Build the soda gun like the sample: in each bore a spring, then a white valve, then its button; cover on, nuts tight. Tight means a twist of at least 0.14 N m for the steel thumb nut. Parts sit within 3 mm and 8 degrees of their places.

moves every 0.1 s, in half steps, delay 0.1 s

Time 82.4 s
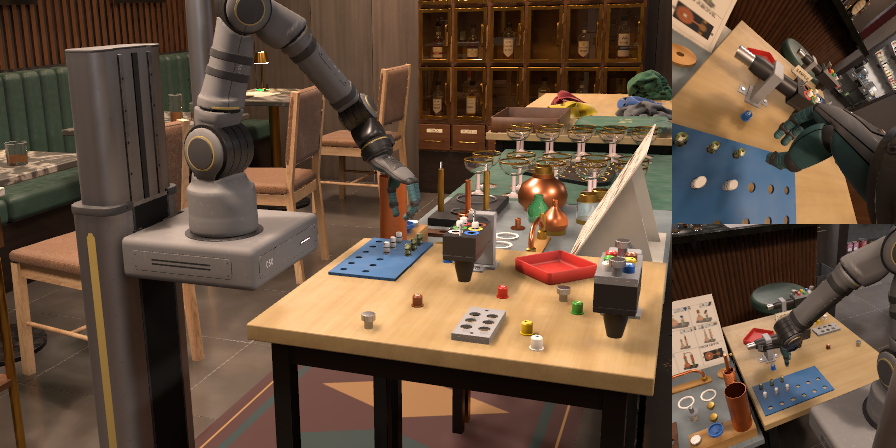C515 R527600649500600499568499426020t513523605i520555605m505556606e462498635

R468566539
R484544519
hold
hold
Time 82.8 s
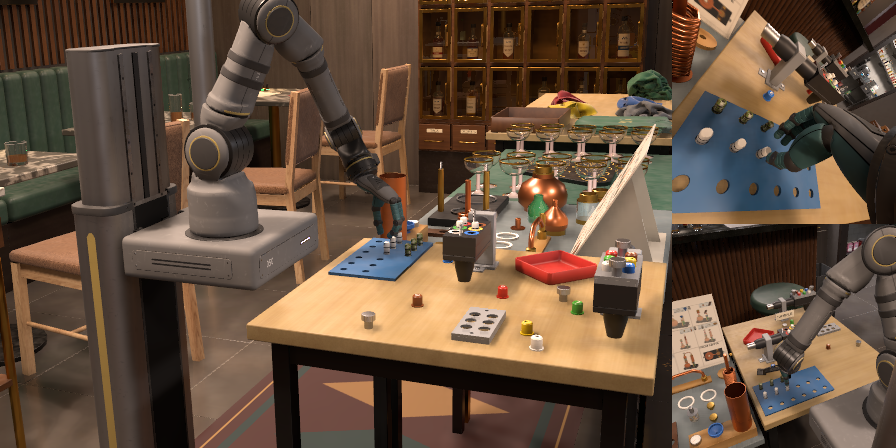C515 R523609655500600500568500426020t513523605i520555605m505556606e471502633

R501500498
hold
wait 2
R501508498
R501518498
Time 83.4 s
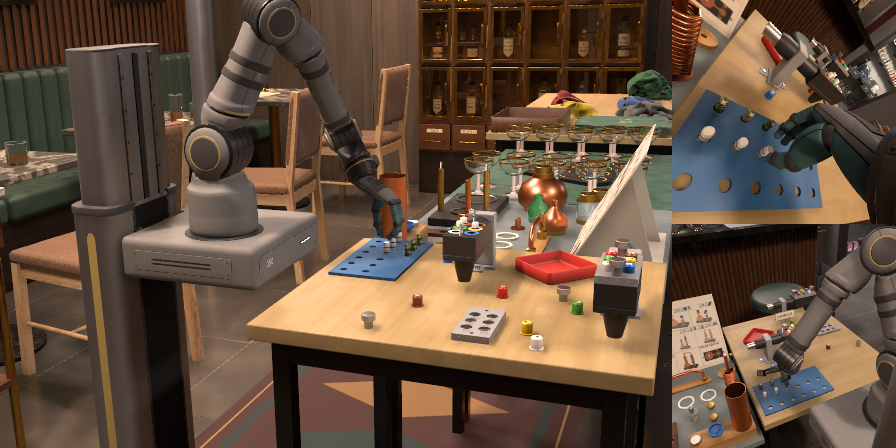C515 R523609655500600500568500426020t513523605i520555605m505556606e472502633

R501526498
R499526497
R499520497
R499514497
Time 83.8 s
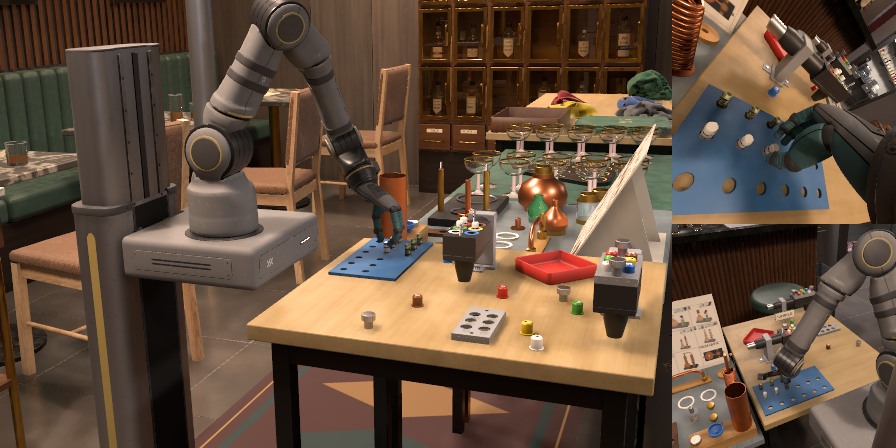C515 R523613655500600500568500426020t513523605i520555605m505556606e476504632

R501508498
hold
hold
Rt500505499i500497500m500496499
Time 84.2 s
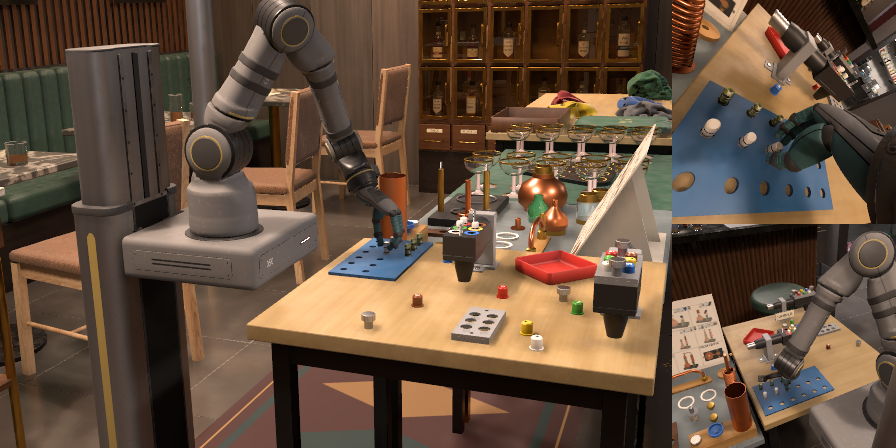C515 R523614655500600500568500426020t513523605i520555605m505556606e478505632

Rt500507499i500495500m500494499
Rt500506500
Rt500504500i500495500m500496500
Rt500504500i500495500m500496500
Rt500505500i500495500m500496500
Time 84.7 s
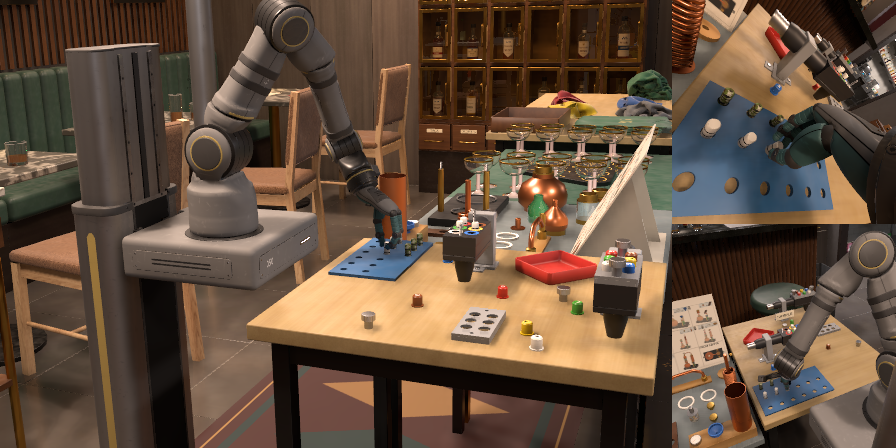C515 R523614655500600500568500426008t513529605i520550605m505550605e478505632

Rt499500500i500494500m500501500
Rt500503499i499498499m500499499
Rt500505498m500498499
Rt501507498i499499499m500496499
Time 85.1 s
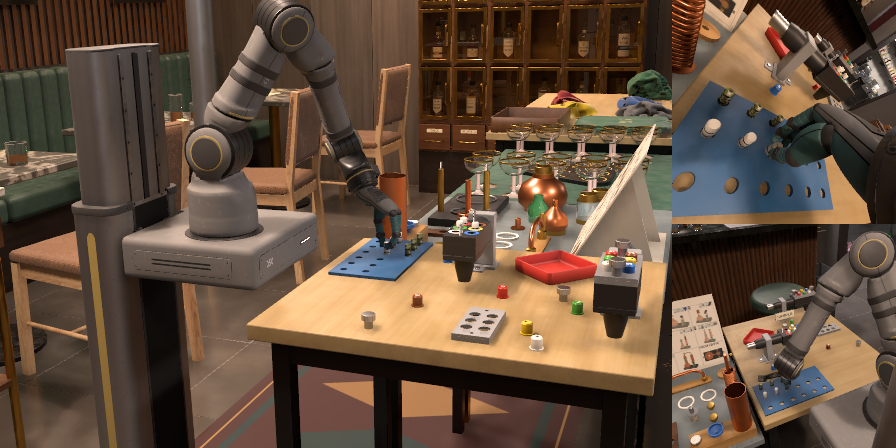C515 R523614655500600500568500426006t513529605i521547606m505549605e477505632

hold
Ri499497499
hold
hold
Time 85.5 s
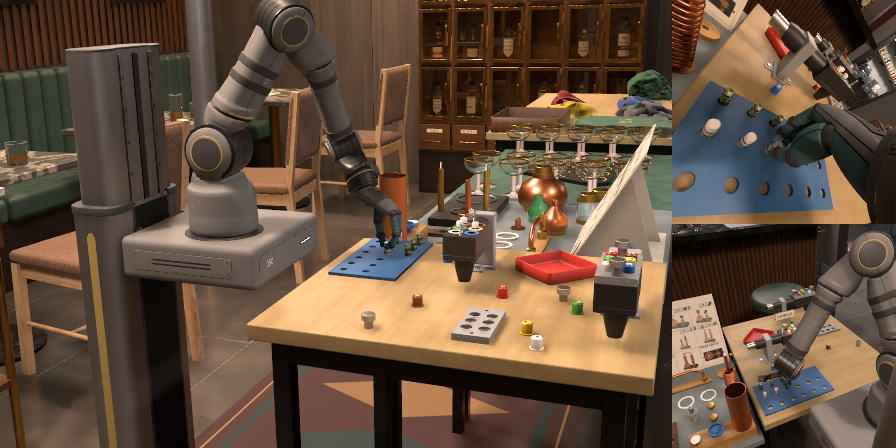C515 R523614655500600500568500426005t513530605i520547605m505549605e478505632

R499482497
R502462497
R510434487
R521412475
